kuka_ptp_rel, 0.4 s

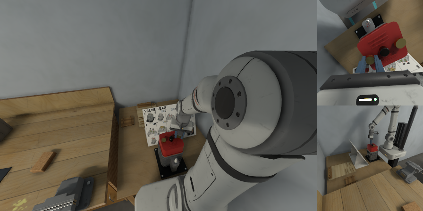R joints 13 -4 142 1 42 -170, 338 -62 244, 0 1 -100, 39 92 1, 24. Torso joints 523. Base. Camera 7 133 784, 75 -16 -64, -21 -98 0

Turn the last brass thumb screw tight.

PTP_REL {A1 0.07, A2 -0.10, A3 0.08, A4 0.05, A5 -0.23, A6 27.50}
GRIP(0.3)
